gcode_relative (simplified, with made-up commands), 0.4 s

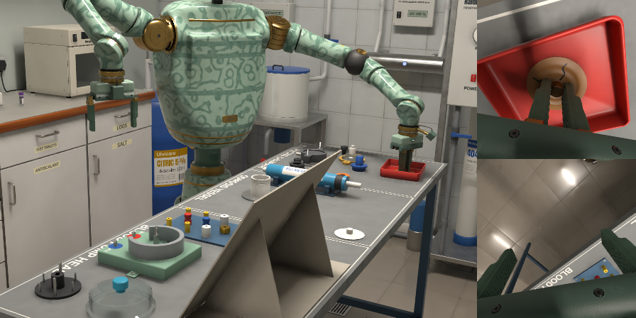R 308 -479 225, 0 0 -100, 0 100 0, 110. L 495 488 19, -1 0 -100, 5 -100 0, 15. Base. Camera 1960 -1120 601, -81 52 -26, 53 85 3

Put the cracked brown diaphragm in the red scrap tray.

T2 G91 G1 X0.5 Y0.1 Z6.7 A0.0 B0.0 C0.0 S32.4
